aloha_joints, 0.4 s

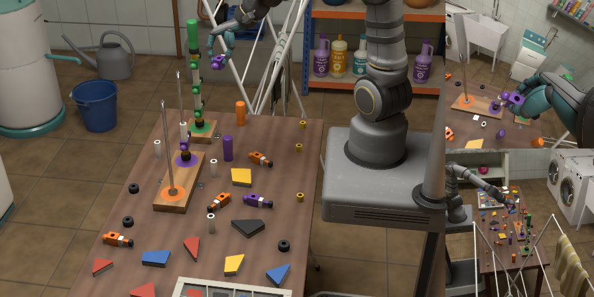R joints 49 0 17 114 42 39 -34, 463 -137 342, 11 33 -94, 95 -31 0, 16, tips 12 24 104, 20 53 105, 5 53 106. Torso joints 588. Base. Camera 158 1237 1069, 18 -79 -58, -98 -19 -4
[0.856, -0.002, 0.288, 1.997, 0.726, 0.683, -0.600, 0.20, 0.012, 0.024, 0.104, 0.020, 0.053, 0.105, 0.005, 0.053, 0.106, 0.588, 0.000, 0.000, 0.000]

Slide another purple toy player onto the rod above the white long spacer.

[0.726, 0.359, 0.330, 1.512, 0.553, 0.851, -0.562, 0.02, 0.014, 0.041, 0.099, 0.019, 0.044, 0.102, 0.005, 0.044, 0.102, 0.588, 0.000, 0.000, 0.000]
